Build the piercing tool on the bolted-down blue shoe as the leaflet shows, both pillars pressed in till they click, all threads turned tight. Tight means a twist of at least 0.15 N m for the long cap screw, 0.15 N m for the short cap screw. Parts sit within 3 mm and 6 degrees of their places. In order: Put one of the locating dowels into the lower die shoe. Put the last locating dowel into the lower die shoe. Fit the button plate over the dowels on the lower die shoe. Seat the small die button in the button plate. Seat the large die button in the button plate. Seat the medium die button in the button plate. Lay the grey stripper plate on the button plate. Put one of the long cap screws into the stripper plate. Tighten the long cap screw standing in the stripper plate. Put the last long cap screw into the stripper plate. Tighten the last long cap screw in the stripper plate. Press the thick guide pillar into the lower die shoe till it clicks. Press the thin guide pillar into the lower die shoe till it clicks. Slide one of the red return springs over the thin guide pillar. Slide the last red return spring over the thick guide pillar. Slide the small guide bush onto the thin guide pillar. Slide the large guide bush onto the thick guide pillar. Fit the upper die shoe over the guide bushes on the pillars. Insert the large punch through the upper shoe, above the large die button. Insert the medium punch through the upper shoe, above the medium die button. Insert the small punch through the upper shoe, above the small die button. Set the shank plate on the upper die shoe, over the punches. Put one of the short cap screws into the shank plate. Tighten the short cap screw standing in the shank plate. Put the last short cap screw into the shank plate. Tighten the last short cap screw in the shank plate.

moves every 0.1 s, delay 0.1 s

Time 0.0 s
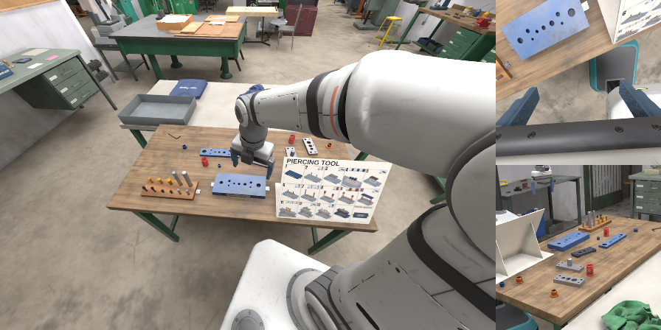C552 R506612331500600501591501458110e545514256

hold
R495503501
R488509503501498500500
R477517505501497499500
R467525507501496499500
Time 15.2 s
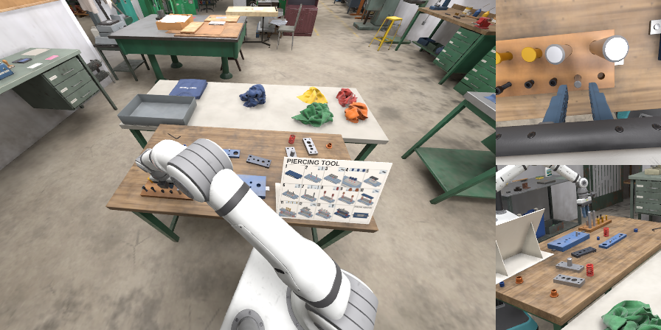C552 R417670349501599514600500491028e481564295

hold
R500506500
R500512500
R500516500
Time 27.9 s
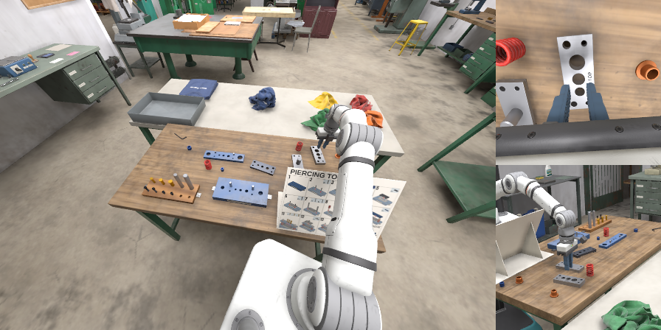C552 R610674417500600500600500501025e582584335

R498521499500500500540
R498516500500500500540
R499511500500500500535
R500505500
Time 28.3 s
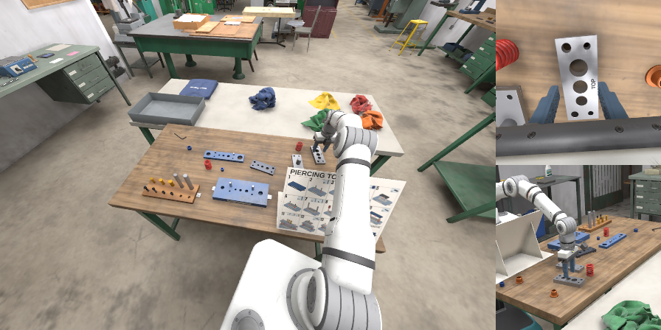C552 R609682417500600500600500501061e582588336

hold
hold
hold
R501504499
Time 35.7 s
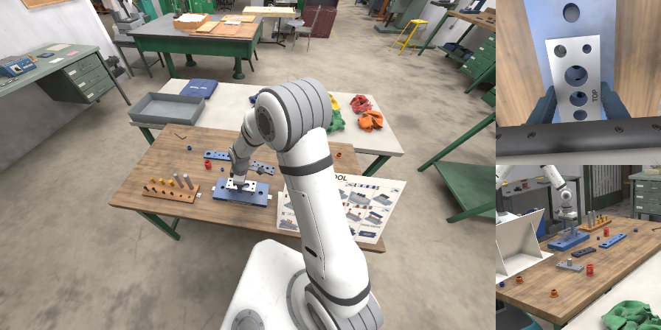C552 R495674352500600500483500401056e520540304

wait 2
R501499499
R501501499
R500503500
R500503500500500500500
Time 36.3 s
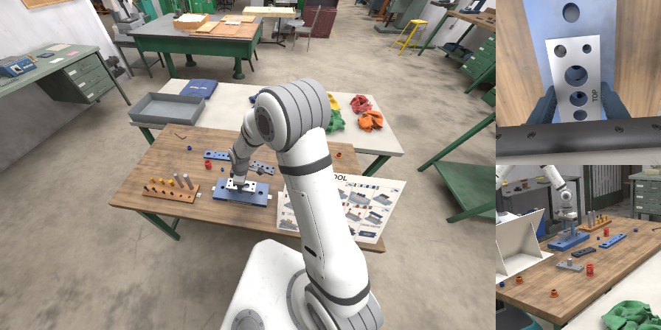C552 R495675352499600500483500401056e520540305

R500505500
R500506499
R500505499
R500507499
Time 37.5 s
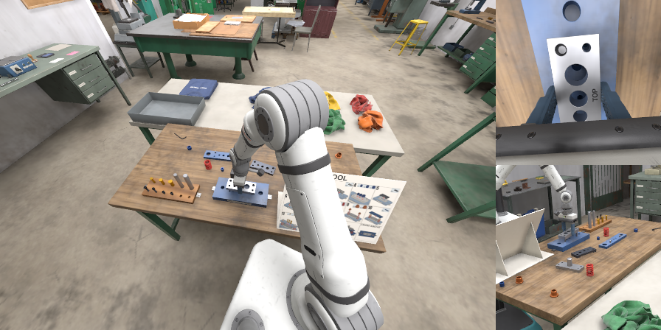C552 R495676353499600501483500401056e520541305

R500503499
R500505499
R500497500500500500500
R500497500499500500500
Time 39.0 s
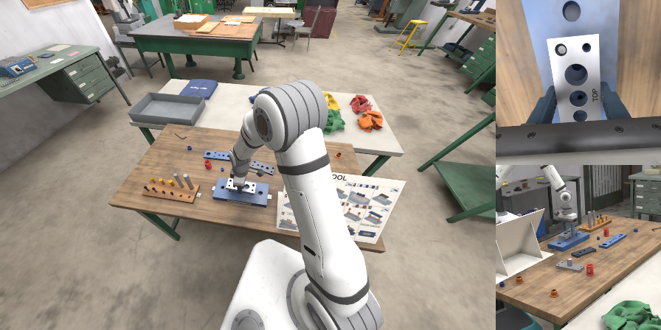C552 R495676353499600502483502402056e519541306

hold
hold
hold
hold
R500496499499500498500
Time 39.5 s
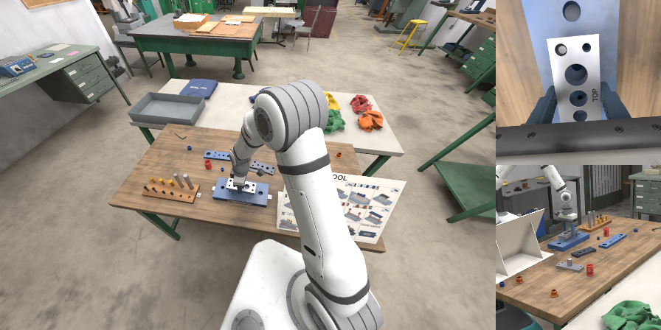C552 R495676353499600501483500402056e520541305

R500494499499500496500
R499493499499500495500
R499493500499500495500
R499493500500501496500
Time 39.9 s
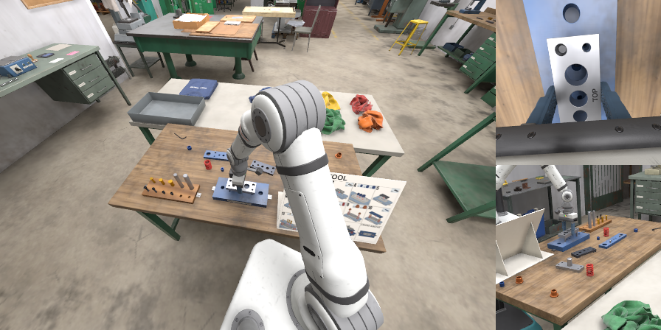C552 R495675352505600499483500401056e518542305

R499494500500500497500
R500495499
hold
hold
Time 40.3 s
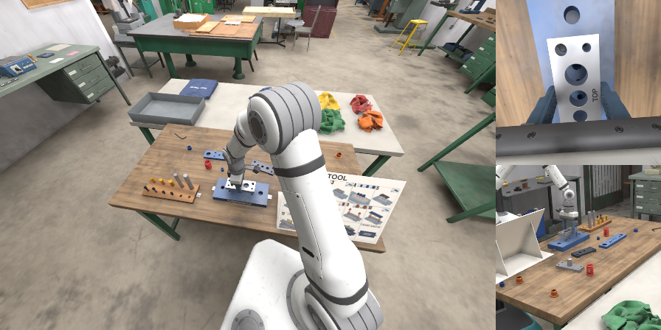C552 R495674352508600499483500402056e517542304

R500497500500501500500
hold
R500498499
R500499499
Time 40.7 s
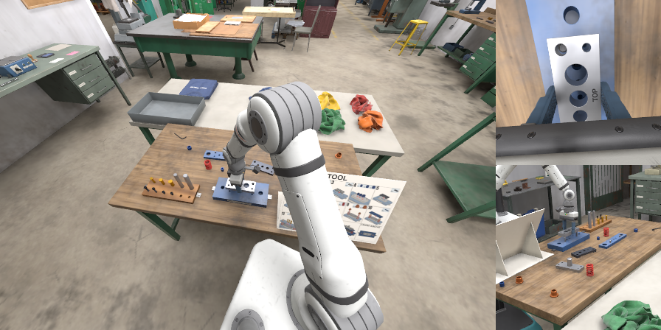C552 R495674353508600498482500402056e517542304

R500499499
R500500500
R500500500
R500497499
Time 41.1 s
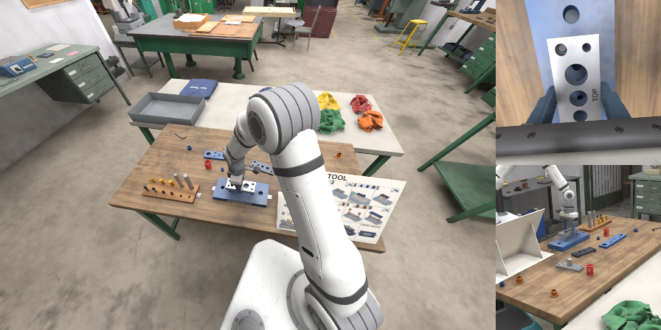C552 R495675353508600499482500402056e517542305

hold
hold
hold
hold
hold
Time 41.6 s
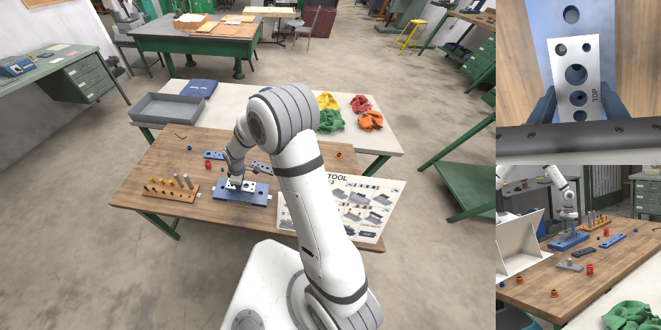C552 R495675353509600499482500402056e517542305

hold
R500498499
hold
R501499499
R501500499500499500500
hold
R501499498
R501497498500499500500
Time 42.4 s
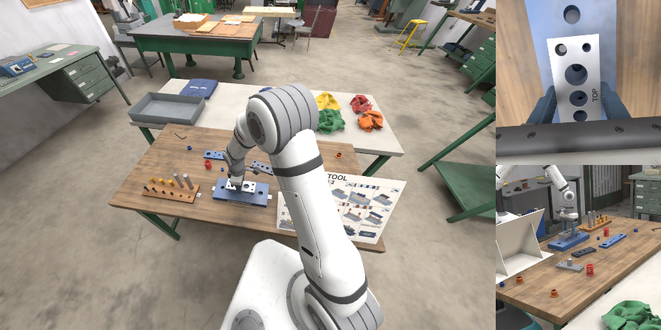C552 R495676352508600499482501402056e517543305

hold
R501497498499499500500
hold
hold
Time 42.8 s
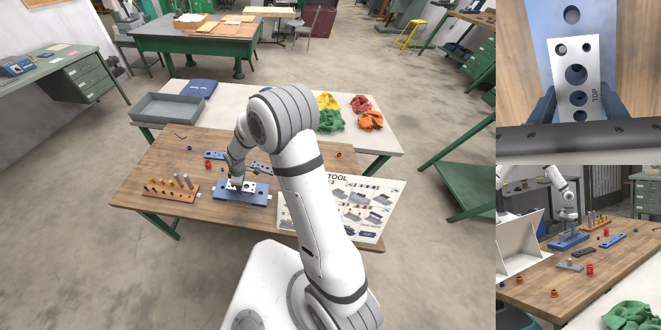C552 R495676352508600499483500401056e517542305

hold
R501498499
R501500499
R501502499
R501503499
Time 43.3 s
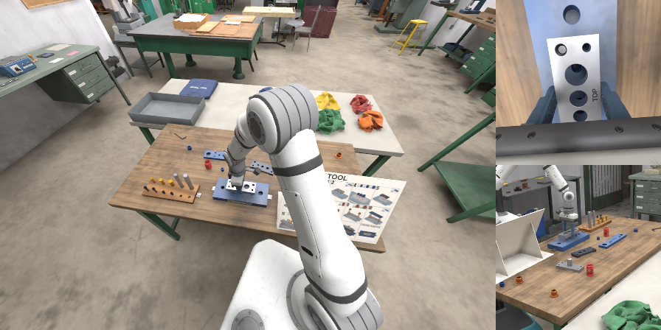C552 R495677352508600499483500401056e517543306

R501503499
R501503499
R501503499
R501503499
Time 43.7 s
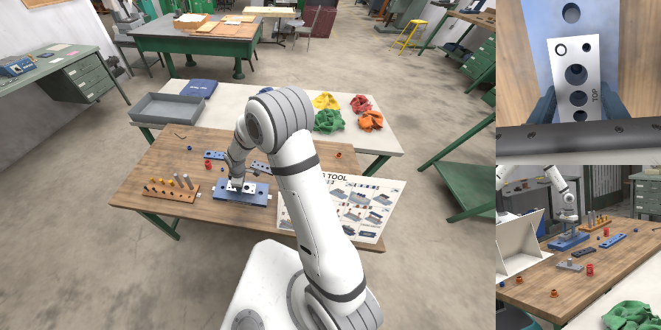C552 R495680352508600499483500401056e516545307

R501502499
R501502499
R501502499
R501502499
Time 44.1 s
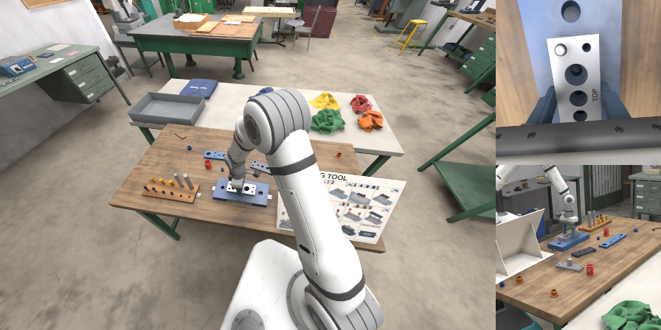C552 R495682352508600499483500401056e515546308

hold
hold
hold
R501500499500500500510
R501500499500500500509
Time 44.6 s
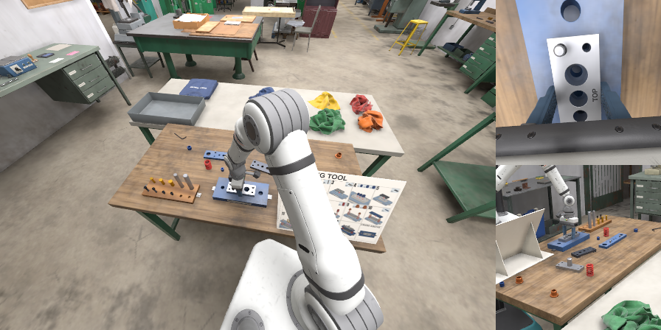C552 R495683352508600499483500401056e515547309

hold
hold
hold
hold
hold
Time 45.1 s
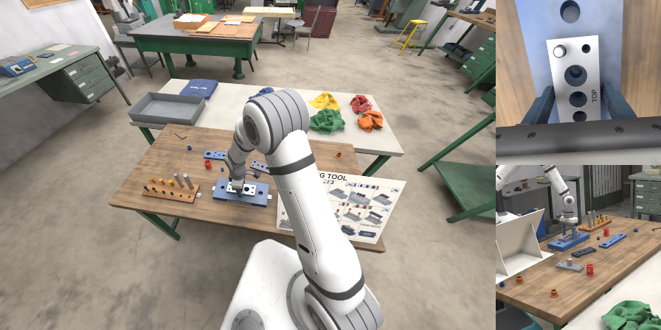C552 R495683352508600499483500401065e515547309

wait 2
R500491500
R499481502
R498472509
R496470520500500501500
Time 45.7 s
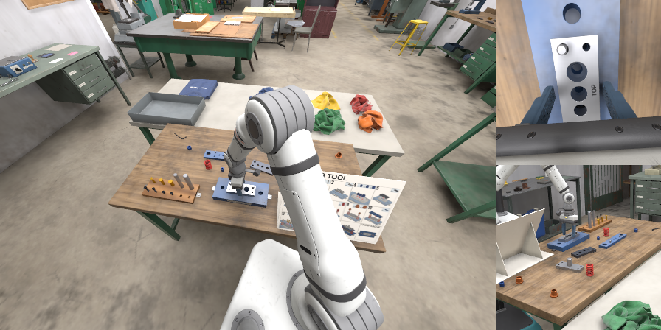C552 R495676354508600499483500401065e517543306

R494484534
R490500544500500502479
R483511546500500502500
R475514543501500503500
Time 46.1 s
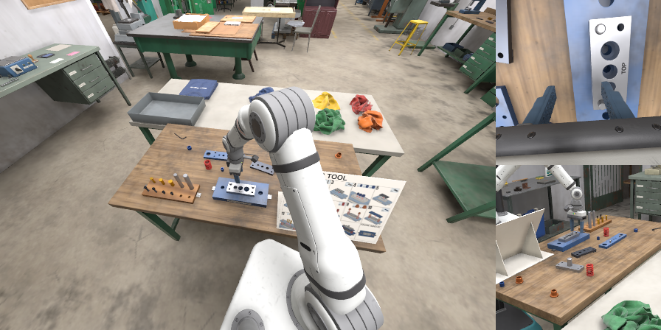C552 R490673371505600498483499401052e517550312

R467515536
R462514531501500502500
R460514526501500503500
R463512522
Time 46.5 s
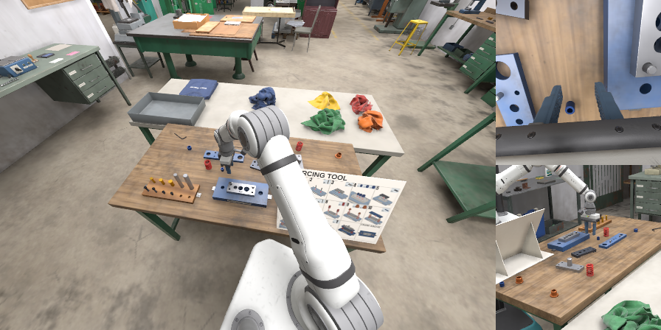C552 R475680385502600499483500401044e509565320

R472508515501500502500
R482505508
R492502503
hold
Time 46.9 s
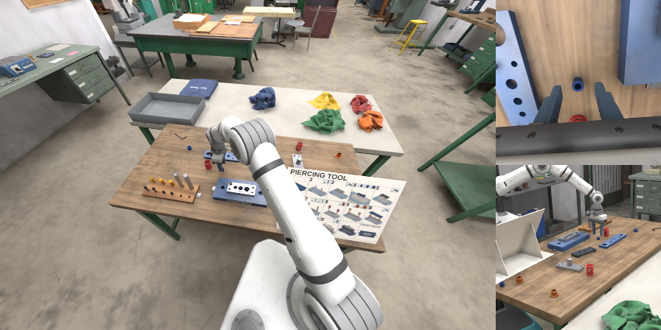C552 R467682389500600500483500401044e505572322

hold
hold
R500505500
R500511500
R500513500
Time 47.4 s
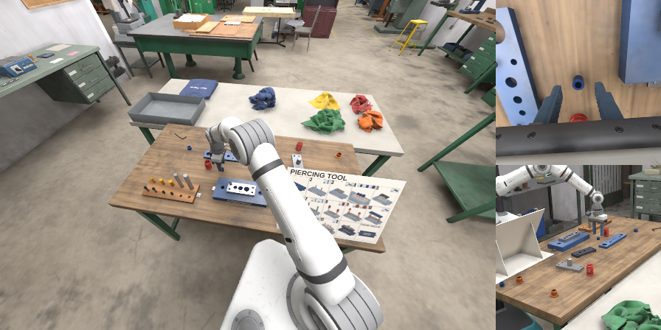C552 R466684389500600500483500401044e505574323

R500510500
R500505500
hold
hold
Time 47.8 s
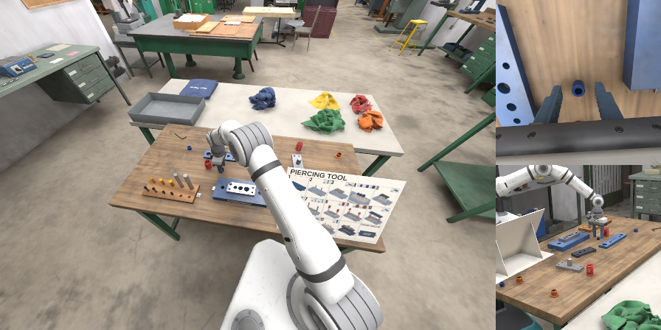C552 R466687389500600500483500401044e504575324

R500500500500500500460
R500500500500500500460
R500500500500500500460
hold
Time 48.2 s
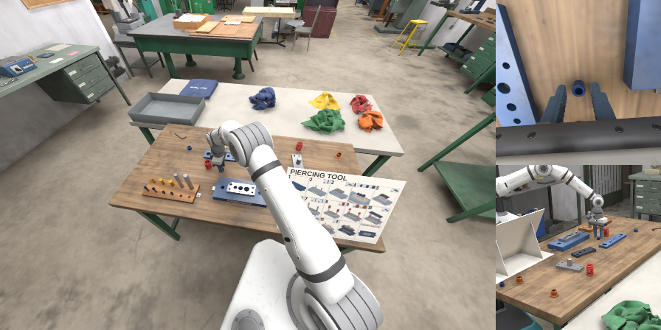C552 R466687389500600500483500401023e504575324

hold
hold
hold
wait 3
R500489499
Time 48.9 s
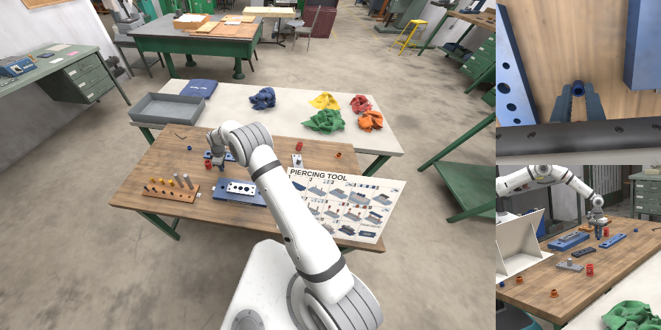C552 R466687389500600500483500401017e504575324

R501478497
R507468488500497500500
R514465476500494500500
R521467465500493500500
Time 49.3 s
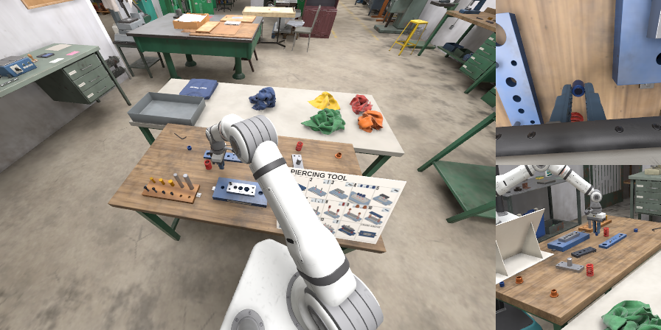C552 R469676384500600500488500401017e508563318

R525473458499492500500
R527479455499491500500
R527485454499491500500
R526496455500492500500
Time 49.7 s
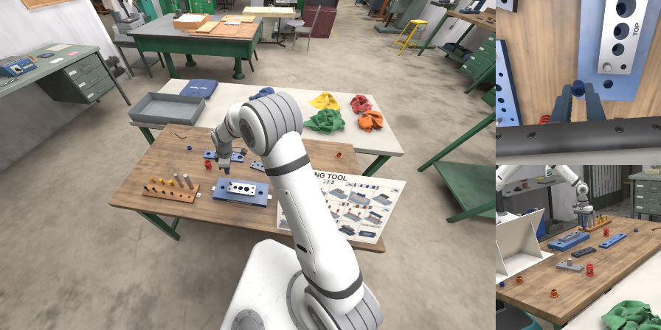C552 R480666366500600500500500400017e515545307

R523507461500493499500
R515514475499494499500
R506515489499496500500
R502510497
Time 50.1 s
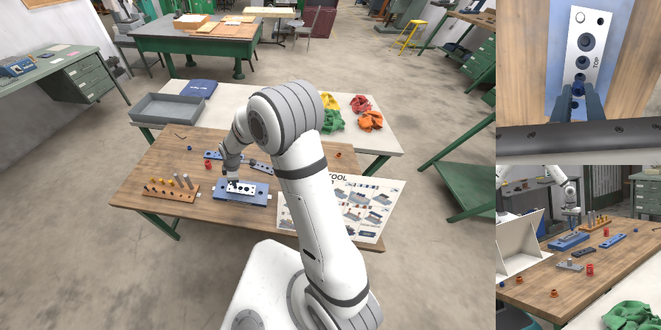C552 R487671354500600500509500400017e517541303

hold
R500500500
hold
hold
hold
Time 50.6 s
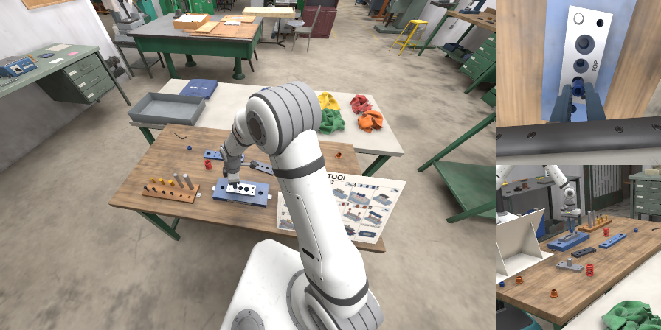C552 R487672354500600500509500400017e516541303

R500501500
R500503500
R500505500500500499500
R499506500
R499506500
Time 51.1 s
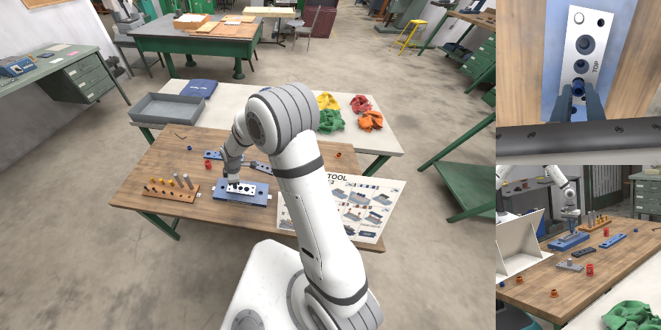C552 R487674354501600500509500400017e515542305

R500505500
R501505500
R500506500
R500507500
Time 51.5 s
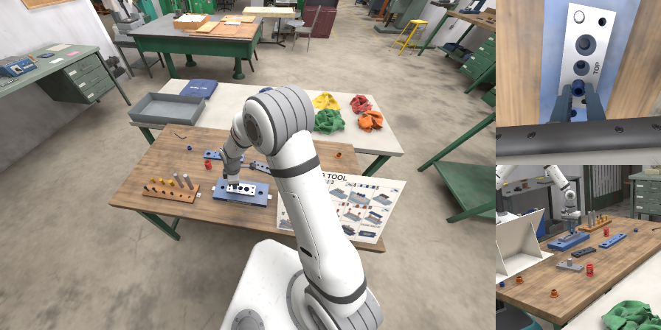C552 R487676354501600500509500400017e515544306

R500508500
R500509500
hold
hold
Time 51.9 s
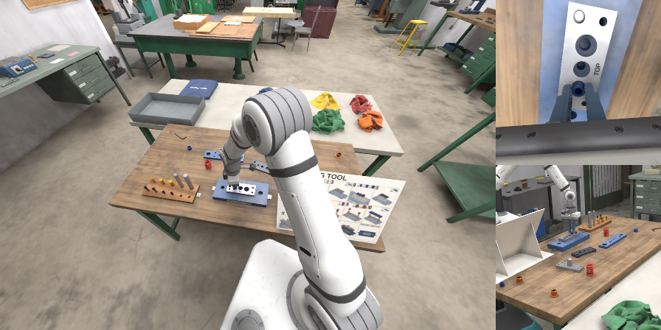C552 R487677354501600500509500400017e514544306

hold
R500503500
R500500500499500500510
R500499500
hold
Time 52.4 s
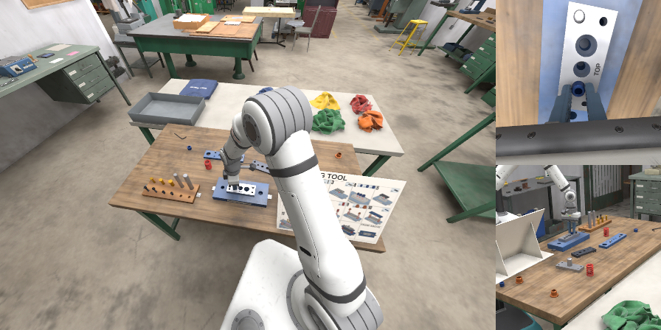C552 R487677354501600499509499400027e515544306

hold
R500499500
R500496500
R500492500501500501482
hold
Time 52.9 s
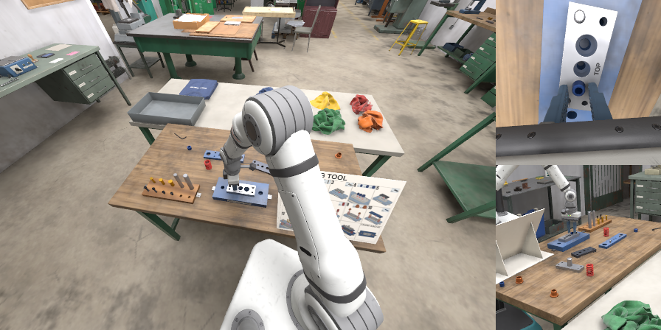C552 R487676354501600499509499400027e515543305

R500497500
hold
hold
hold
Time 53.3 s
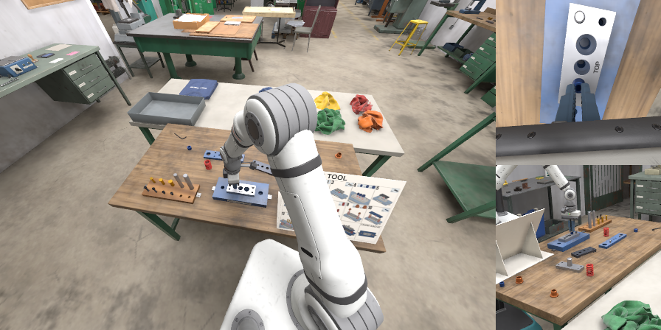C552 R487674354500600500509500400007e516542305

R500501500
R500504500
R500506500
R500506500
R500507500
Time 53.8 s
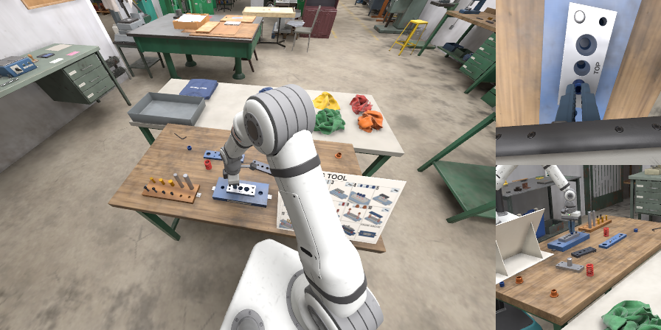C552 R487675354500600500509500400007e515543306

R500509500
R500512500
R500513500
R500513500
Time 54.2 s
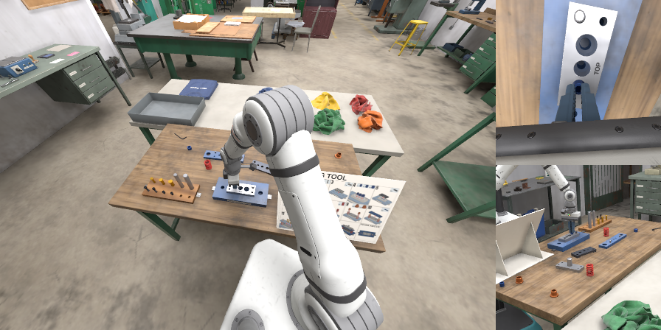C552 R487677355500600500509500400007e515544307

R500513500
R500514500
R500513500
R500512500
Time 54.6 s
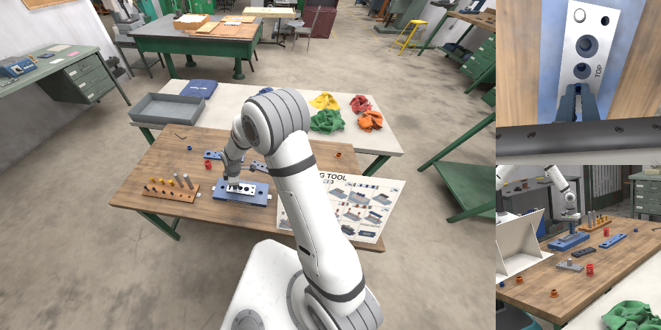C552 R487679355500600501509501400007e514545308

hold
hold
R500505500
R500497500
R500484500
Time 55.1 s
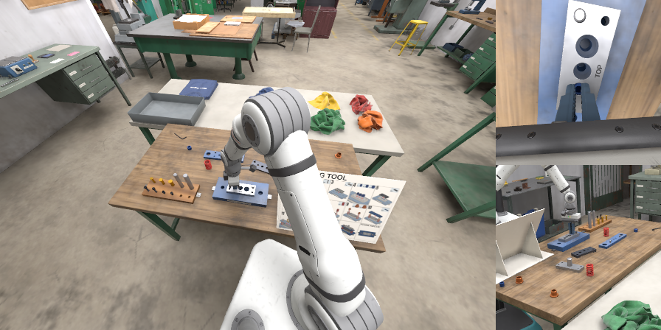C552 R487678354500600500509500400007e515545306

R500473499
R500476499
R500485500
R500493501
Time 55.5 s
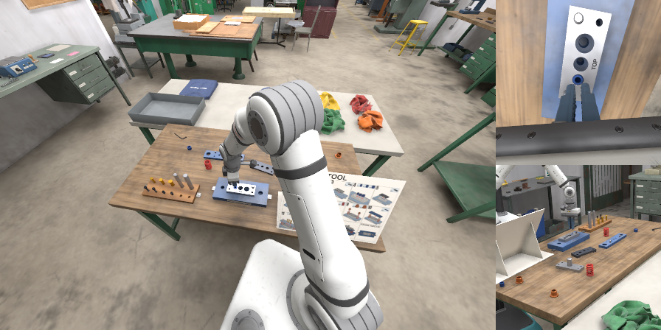C552 R487669354500600500509500400007e517540302

hold
hold
hold
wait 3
R500501500
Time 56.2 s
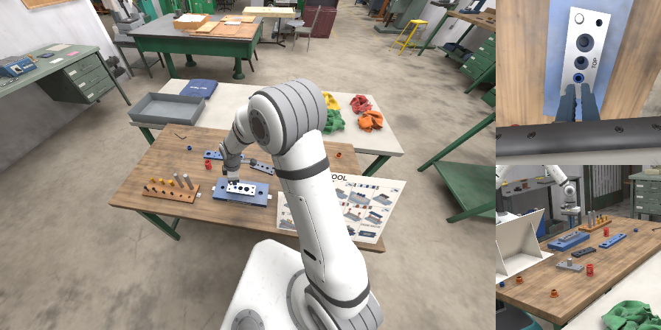C552 R487669354500600500509500400007e517539302

hold
hold
hold
B499500502
B497500510
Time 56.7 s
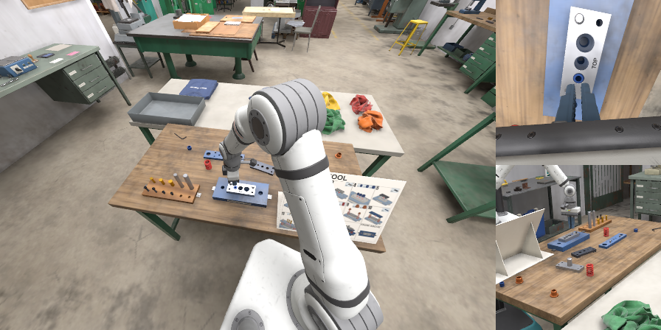C552 R487669354500600500509500400007e517540302

B495500522
R499499499 B492500536
B489500551
R498500500 B487500564
